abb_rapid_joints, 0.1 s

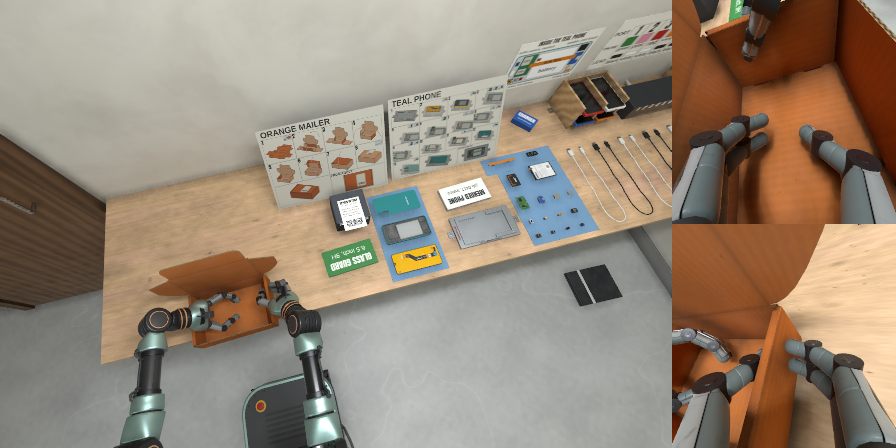R joints -12 -4 97 34 -46 66, 495 -116 49, 64 44 -63, 25 -90 -36, 15, tips 0 -21 145, 12 9 144, -12 11 145. L joints 6 -8 76 38 -77 -21, 467 8 25, 11 -71 -69, -95 13 -28, 32, tips 0 25 145, 12 -24 147, -12 -25 147. Torso joints 863. Base. Camera 221 -301 1094, 39 -7 -92, -24 -97 -3
T_ROB_R: MoveAbsJ [-12.0,-3.5,97.1,34.2,-46.3,66.3], vmax, fine, tool0;
T_ROB_R: g_MoveTo 14.7;
T_ROB_R: Set_thumb [0.0,-21.5,145.5];
T_ROB_R: Set_index [11.5,9.1,143.5];
T_ROB_R: Set_middle [-11.5,11.5,144.5];
T_ROB_L: MoveAbsJ [6.2,-8.5,75.7,38.1,-76.9,-21.0], vmax, fine, tool0;
T_ROB_L: g_MoveTo 32.4;
T_ROB_L: Set_thumb [0.0,25.0,145.0];
T_ROB_L: Set_index [11.5,-24.4,146.5];
T_ROB_L: Set_middle [-11.5,-24.6,146.6];
Set_torso [863.2];
Set_base [0.0,0.0,0.0];

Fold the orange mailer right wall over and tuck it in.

T_ROB_R: MoveAbsJ [-12.1,-3.9,98.9,31.6,-47.3,67.2], vmax, fine, tool0;
T_ROB_R: g_MoveTo 0.0;
T_ROB_R: Set_thumb [0.0,2.2,135.1];
T_ROB_R: Set_index [11.5,2.9,140.9];
T_ROB_R: Set_middle [-11.5,0.9,140.2];
T_ROB_L: MoveAbsJ [5.9,-8.3,74.4,37.4,-75.4,-22.5], vmax, fine, tool0;
T_ROB_L: g_MoveTo 46.0;
T_ROB_L: Set_thumb [0.0,38.9,148.0];
T_ROB_L: Set_index [11.5,-24.7,146.4];
T_ROB_L: Set_middle [-11.5,-24.5,146.7];
